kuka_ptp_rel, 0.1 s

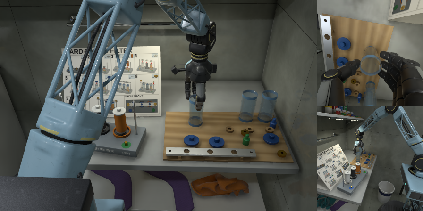R joints 26 38 -1 93 1 49 -33, 703 -318 127, 0 0 -100, 99 11 0, 54, tips 0 -38 176, 30 35 177, 0 39 178, -30 34 178. Torso joints 466. Base. Camera -258 -245 780, 81 7 -58, 6 -100 -3

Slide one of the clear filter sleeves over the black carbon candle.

PTP_REL {A1 0.00, A2 -0.62, A3 -0.01, A4 -0.17, A5 -0.01, A6 0.77, A7 0.01}
GRIP(38.6)
